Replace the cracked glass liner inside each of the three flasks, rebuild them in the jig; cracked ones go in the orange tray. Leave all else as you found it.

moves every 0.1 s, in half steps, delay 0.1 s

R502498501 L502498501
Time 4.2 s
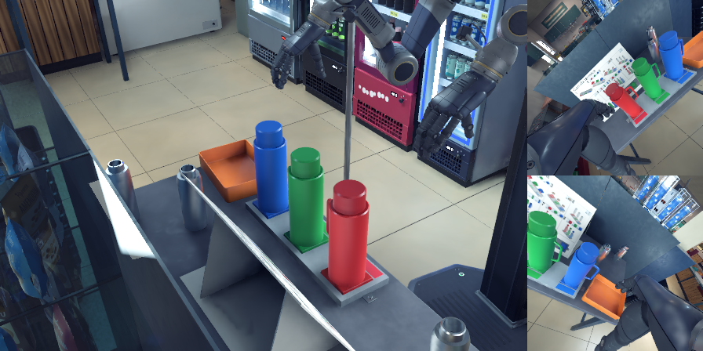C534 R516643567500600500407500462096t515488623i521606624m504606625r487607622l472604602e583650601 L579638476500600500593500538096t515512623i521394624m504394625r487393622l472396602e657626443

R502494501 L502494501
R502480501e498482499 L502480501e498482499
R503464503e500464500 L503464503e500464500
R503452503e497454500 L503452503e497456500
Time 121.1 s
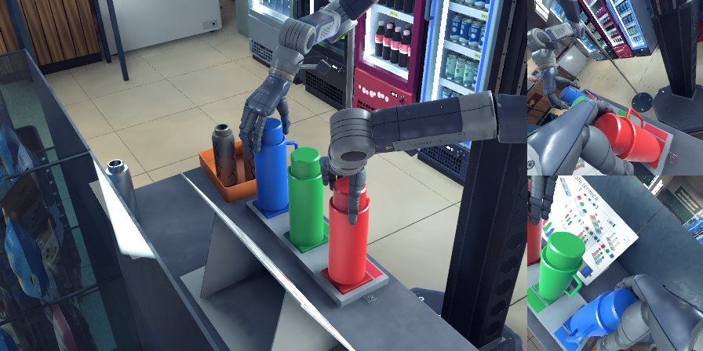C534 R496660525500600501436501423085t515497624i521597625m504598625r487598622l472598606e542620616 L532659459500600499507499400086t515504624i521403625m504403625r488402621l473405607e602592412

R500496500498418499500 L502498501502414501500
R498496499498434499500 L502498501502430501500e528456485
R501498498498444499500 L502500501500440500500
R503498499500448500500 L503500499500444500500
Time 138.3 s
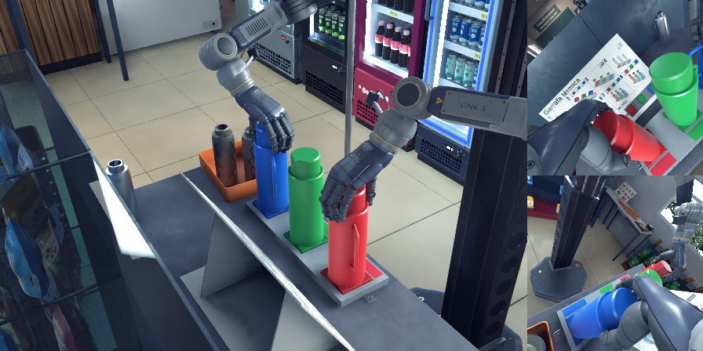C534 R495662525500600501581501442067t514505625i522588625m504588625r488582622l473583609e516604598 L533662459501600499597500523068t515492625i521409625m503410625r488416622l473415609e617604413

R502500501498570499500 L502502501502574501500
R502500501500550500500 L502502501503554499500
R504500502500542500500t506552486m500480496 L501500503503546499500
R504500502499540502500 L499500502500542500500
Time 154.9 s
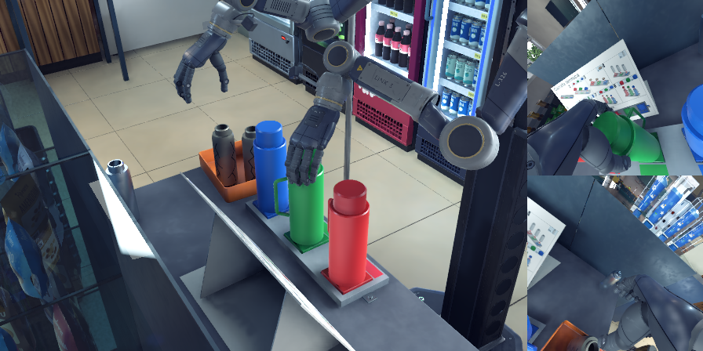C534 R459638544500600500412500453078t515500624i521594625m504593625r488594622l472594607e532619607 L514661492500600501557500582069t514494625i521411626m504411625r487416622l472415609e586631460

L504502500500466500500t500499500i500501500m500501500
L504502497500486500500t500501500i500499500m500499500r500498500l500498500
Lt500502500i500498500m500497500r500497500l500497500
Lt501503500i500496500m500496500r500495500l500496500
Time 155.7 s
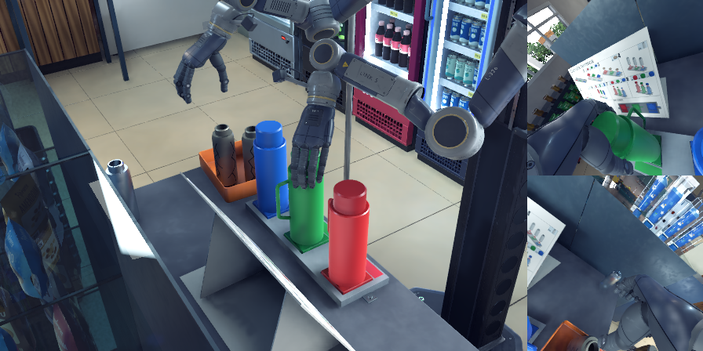C534 R459638544500600500412500453078t515500624i521594625m504593625r488594622l472594607e532619607 L514661492500600500538500593086t515503624i521403625m504403625r487404622l473406607e581629466

L503498499l499497499
hold
hold
L503492499500514500500
L503488499500534500500
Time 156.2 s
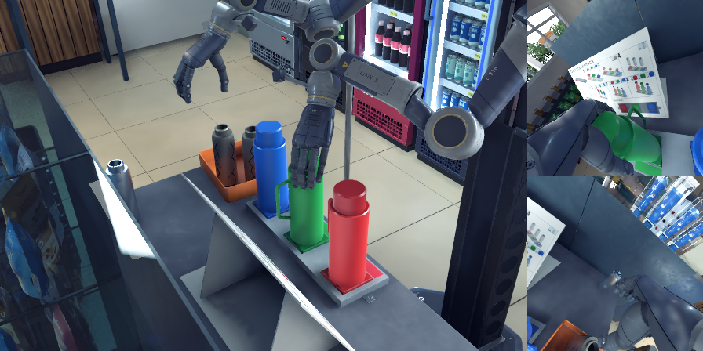C534 R459638544500600500412500453078t515500624i521594625m504593625r488594622l472594607e532619607 L514661492500600500539500592086t515504624i521403625m504403625r487402622l472402606e581629466

L504492497500564500500e532510451
L504496497500590500500e551516434
L505498498500602500500
L504500500500604500500e563510438
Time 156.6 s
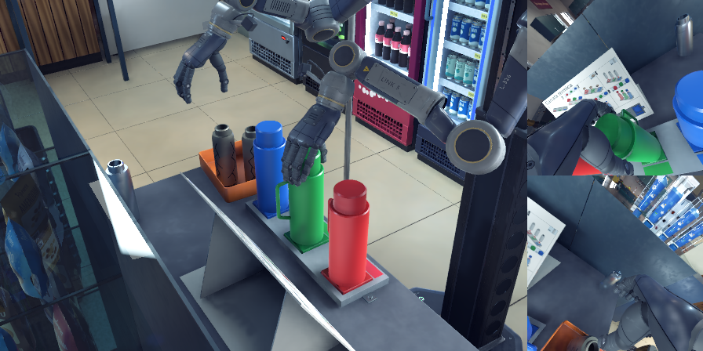C534 R459638544500600500412500453078t515500624i521594625m504593625r488594622l472594607e532619607 L514660492501600500581500558086t515504624i521403625m504403625r487402622l472402606e588631457

L502500501502604501500
L502498501502604501500e538484438
L503498499500604500500
L502500496500602500500
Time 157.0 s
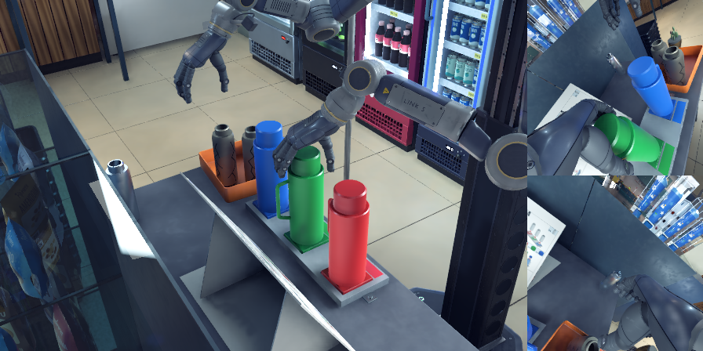C534 R459638544500600500412500453078t515500624i521594625m504593625r488594622l472594607e532619607 L514660492500600500598500482086t515504624i521403625m504403625r487402622l472402606e599631443

L502498496502600501500
L502498496503600499500
L501498498501600498500
L500496500502602501500
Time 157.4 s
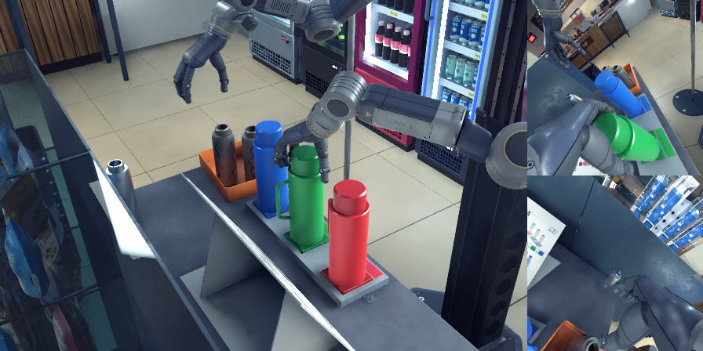C534 R459638544500600500412500453078t515500624i521594625m504593625r488594622l472594607e532619607 L514660492500600499558499419086t515504624i521403625m504403625r487402622l472402606e596622433

L502496501502604501500
L502498501500604500500
L501498503500604500500
L502498501502604501500e412438568
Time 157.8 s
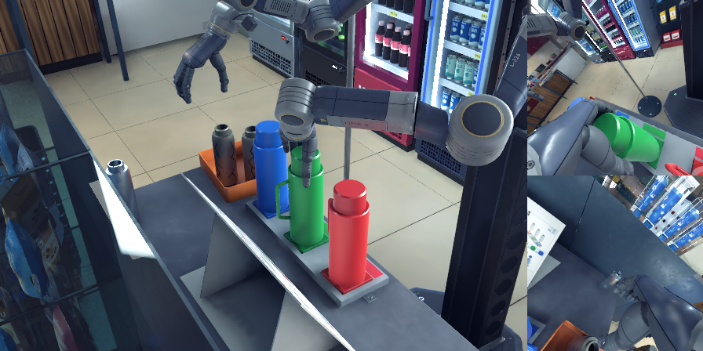C534 R459638544500600500412500453078t515500624i521594625m504593625r488594622l472594607e532619607 L514660492500600499483499401086t515504624i521403625m504403625r487402622l472402606e579611438

L503498499502604501500
L503498499500600500500t500497500i500503500m500504500r500503500l500503501
L504502500500578500500t500495500i500505500m500505500r500505500l501504502
L504506500499550502500t500495500m500505500r500505500
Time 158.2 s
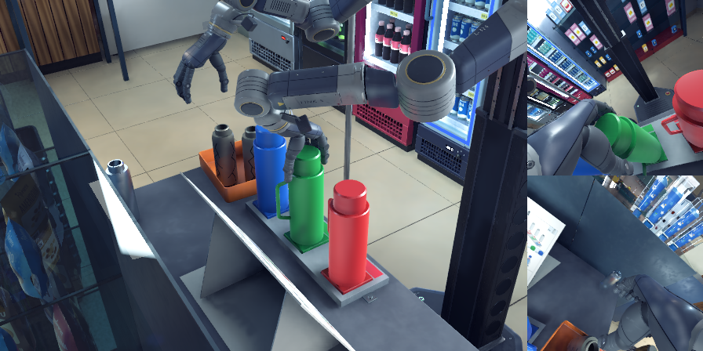C534 R458638544500600500412500453078t515500624i521594625m504593625r488594622l472594607e532619607 L514660492500600501420501440083t515502624i521404626m504405625r487404622l472404606e562599455

L504506496499524502500t500495500i500504500m500505500r500505500l500505502
L504502496t500495500i500505500m500505500r500505500l500502501
Lt500501500m500505500r500505500l500503501
Li500499500m500505500r500505500l500507501
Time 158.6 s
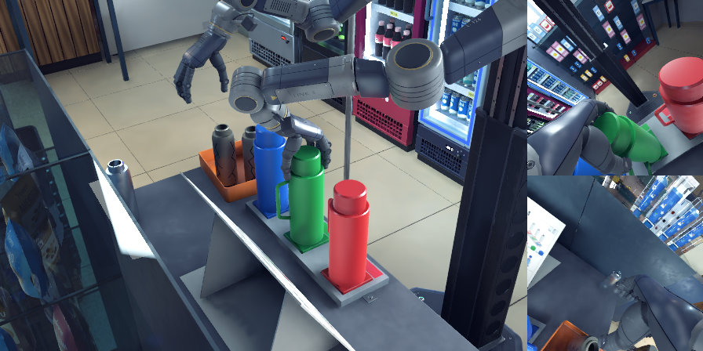C534 R459638544500600500412500453078t515500624i521594625m504593625r488594622l472594607e532619607 L514661492500600501411500454073t515497624i521409625m504411625r487411622l472408608e559597462

Lt501494500i500502500m500501500r500504500l500505501
Lt501483500i500507500m500502500
Lt501475499i500512500m500505500
L505500498t501474498i500514500m500508499
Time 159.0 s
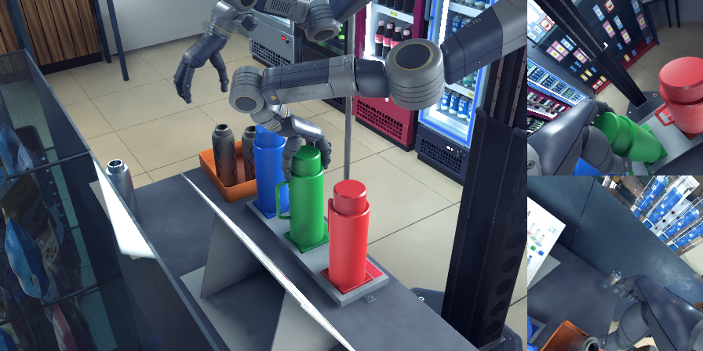C534 R459638544500600500412500453078t515500624i521594625m504593625r488594622l472594607e532619607 L514661492500600500411500454071t515496624i521410625m504411625r487415622l472413609e559597462

Lt501474498i499515500m500510499r500502500l500502500
hold
hold
L504500500500478500500i500515500
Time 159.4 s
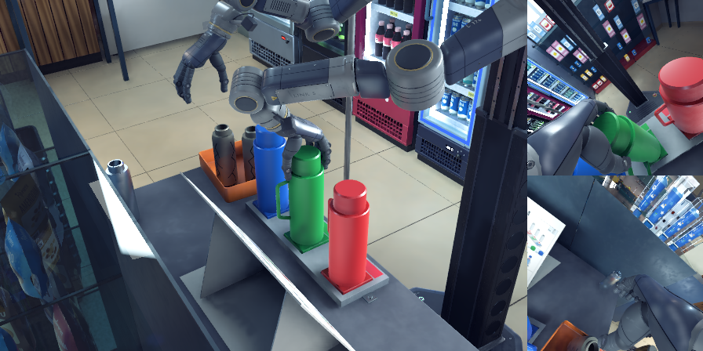C534 R459638544500600500412500453078t515500624i521594625m504593625r488594622l472594607e532619607 L514661492500600500411500454069t515495624i521410625m503412625r487417622l472415609e559597461

L504500500500452500500
L505502498500428500500e537528431
L505502498500410500500
L505502498500402500500
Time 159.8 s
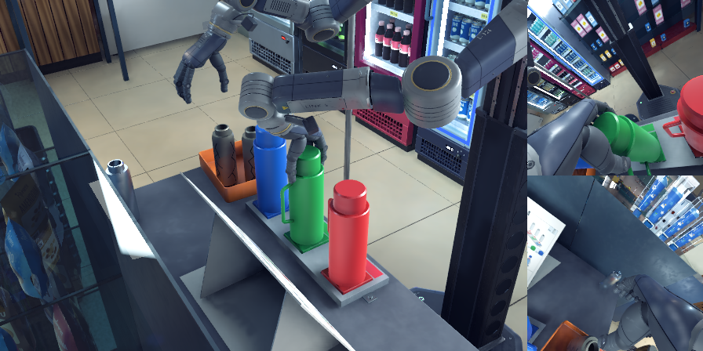C534 R459638544500600500412500453078t515500624i521594625m504593625r488594622l472594607e532619607 L514661492500600500437499422069t514495624i521410625m504412625r487417622l472415609e564601452

L504502500500400500500e577552431
L504502500500400500500
L504502500500402500500
L504502500500402500500t504475498i499515500
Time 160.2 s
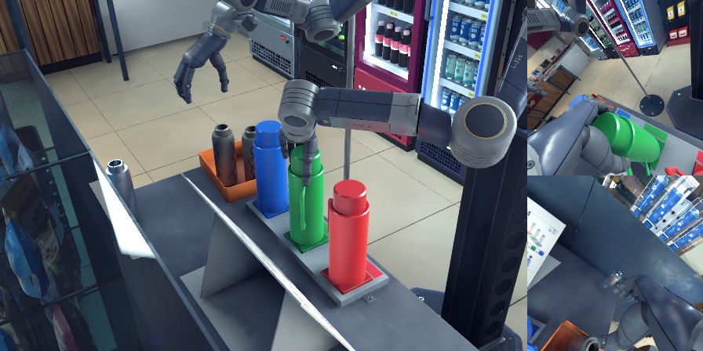C534 R459638544500600500412500453078t515500624i521594625m504593625r488594622l472594607e532619607 L514661492500600499508499400069t513495624i521410625m504412625r487417622l472415609e580612437

L504502497500402500500e570538482
L505502498500402500500
L504504500499402502500
L504504500499400502500
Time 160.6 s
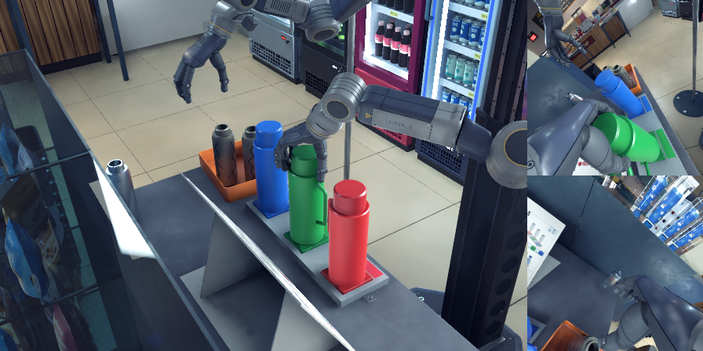C534 R459638544500600500412500453078t515500624i521594625m504593625r488594622l472594607e532619607 L514661492500600500573500432069t514495624i521410625m504411625r487417622l472415609e596621433

L504502500500400500500
L504502502498402499500
L503502499498402499500e476526557
L503504499500402500500
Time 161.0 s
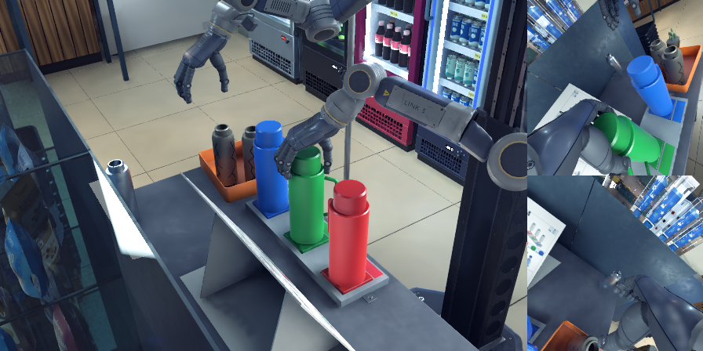C534 R459638544500600500412500453078t515500624i521594625m504593625r488594622l472594607e532619607 L514661492500600500600500500069t514495624i521410625m504411625r487417622l472415609e600630442

L504504500498400499500e446502558
L504502500498400499500
L503502499498404499500
L504502500498416499500
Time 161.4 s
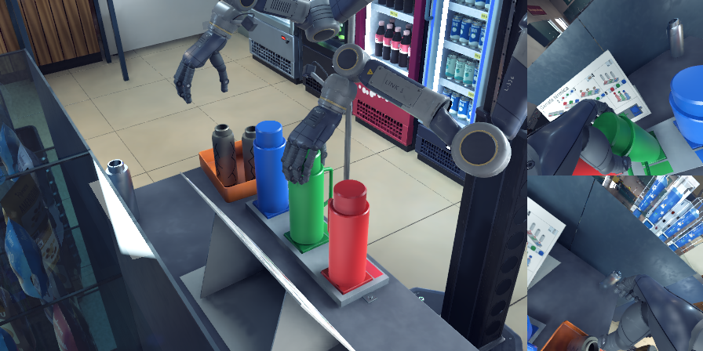C534 R459638544500600500412500453078t515500624i521594625m504593625r488594622l472594607e532619607 L514660492499600501573500568069t515495624i521410625m504412625r487417622l472415609e589632455

L504502500498432499500t502481499i499512500m500507499e456480547
L504502500500458500500t501494500i500504500m500503500
L504502500500480500500t500501500i500499500m500499500r500499500l500499500
Lt500502500i500498500m500498500r500497500l500498500
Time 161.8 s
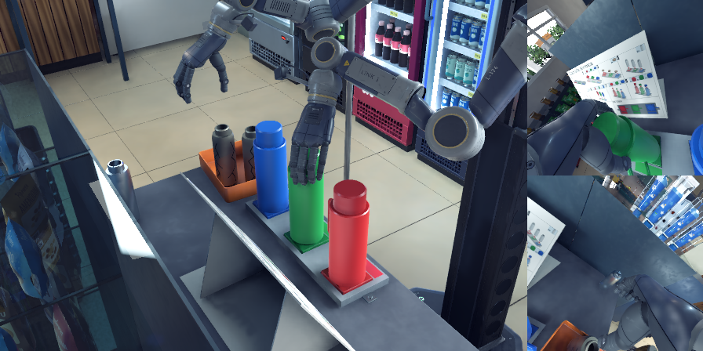C534 R458638544500600500412500453078t515500624i521594625m504593625r488594622l472594607e532619607 L514660492499600500539500592071t514496624i521409625m504411625r487417622l472415609e581628465

L504502500499498497500t500503500i500497500m500497500r500496500l500497500
Lt500504500i500496500m500496500r500495500l501498500
L503500499t500507500i500494500m500493500r500488500l501492498
Lt501505500i500497500m500495500l500492497
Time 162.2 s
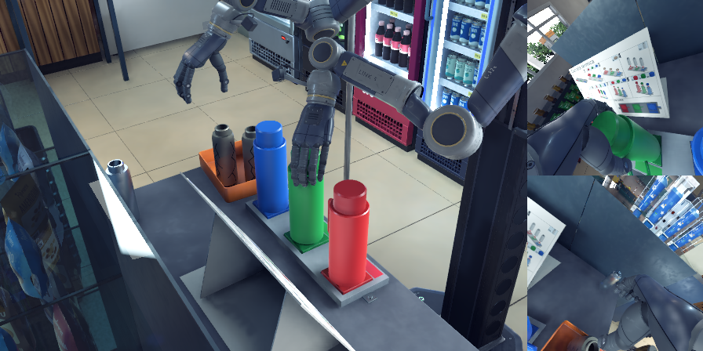C534 R459638544500600500412500453078t515500624i521594625m504593625r488594622l472594607e532619607 L514661492500600500537500593079t514500624i521405625m504407625r487412622l473412609e580628466

Ll500492497
L504498497500502500500
L503492499500516500500
L503488499502534501500l500499500
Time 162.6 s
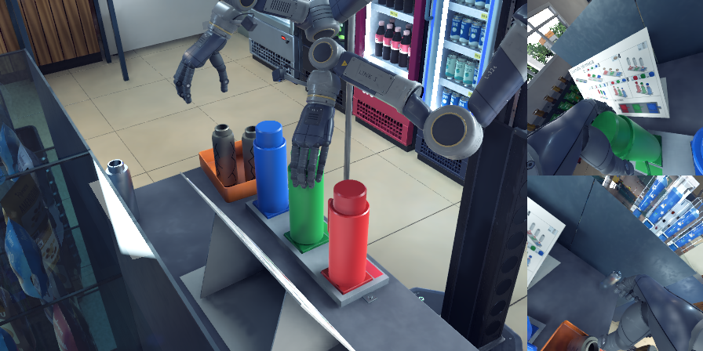C534 R459638544500600500412500453078t515500624i521594625m504593625r488594622l472594607e532619607 L514661492500600500539500592086t515504624i521403625m503403625r487403622l473402606e580628466

L504492497502564501500
L504496497500590500500e553516435
L505500498499602502500
L504500500500604500500e562506435
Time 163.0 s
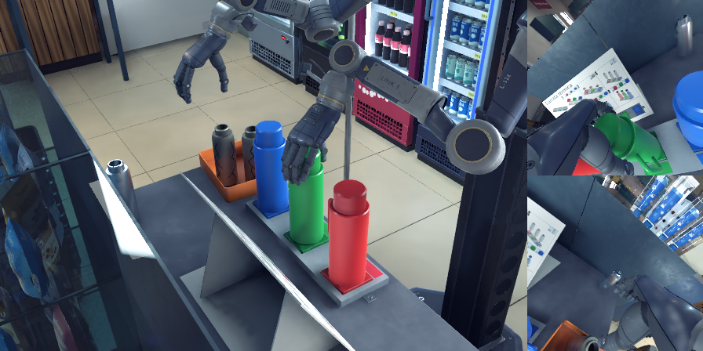C534 R459638544500600500412500453078t515500624i521594625m504593625r488594622l472594607e532619607 L514659492500600500581500558086t515504624i521403625m504403625r487403622l473403606e588631456

L502498501500604500500
L502498501502604501500e536482438
L503500499502604501500
L502498496500602500500
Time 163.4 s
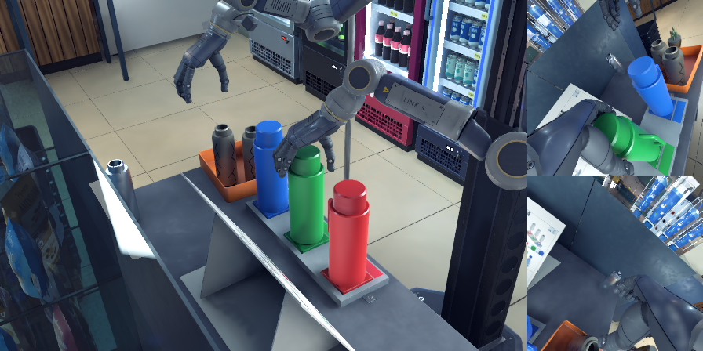C534 R459638544500600500412500453078t515500624i521594625m504593625r488594622l472594607e532619607 L514660492500600500598500482086t515504624i521403625m504403625r487403622l473403606e599630442

L501498498500602500500
L501498498503600499500
L501498498503598499500
L502496501502600501500
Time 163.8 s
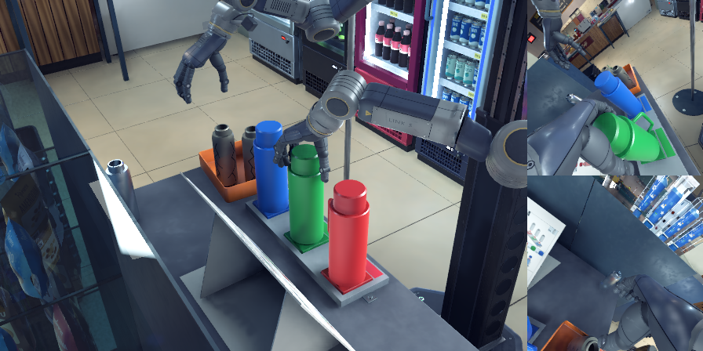C534 R459638544500600500412500453078t515500624i521594625m504593625r488594622l472594607e532619607 L514660492500600499558499419086t515504624i521403625m504403625r487403622l473403606e595620433

L502496501502602501500
L502498501500602500500
L502498501500604500500
L502498501500604500500e409440568
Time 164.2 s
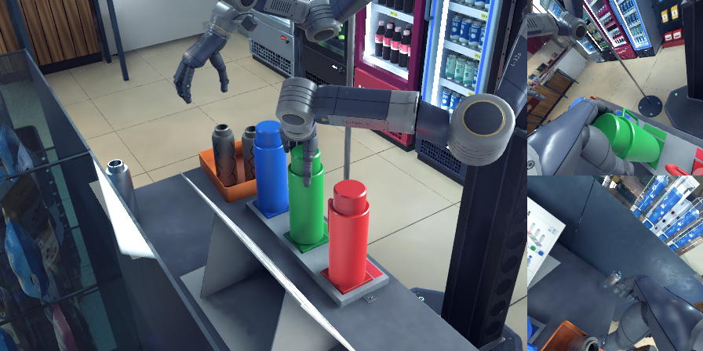C534 R459638544500600500412500453078t515500624i521594625m504593625r488594622l472594607e532619607 L514660492500600499484499401086t515504624i521403625m504403625r487403622l473403606e580611437

L502498501500604500500
L503498499500602500500t500497500i500503500m500503500r500503500l500503501
L504500500500580500500t500494500i500506500m500505500r500505500l500505502
L505506498500552500500m500505500r500505500l500505502
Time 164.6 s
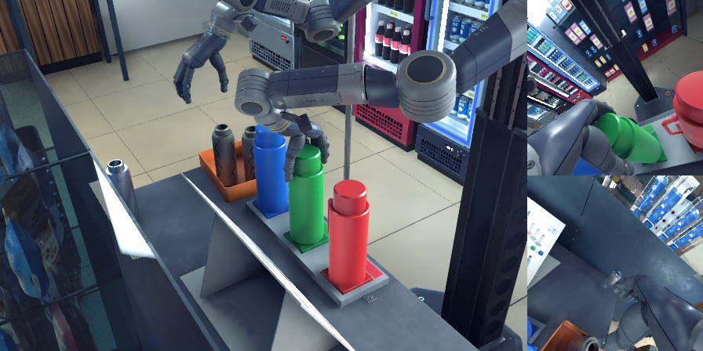C534 R458638544500600500412500453078t515500624i521594625m504593625r488594622l472594607e532619607 L514659492500600500420500440083t515502624i521405625m504404625r487404622l473406607e562599454

L504506496500526500500t500495500i500506500m500505500r500505500l499506501
L504502496499510502500t499500500i500506500m500505500r500505500l499504500
L505500498499502502500i500506500m500505500r500505500l499503500
Li500500501m500505500r500505500l499499499
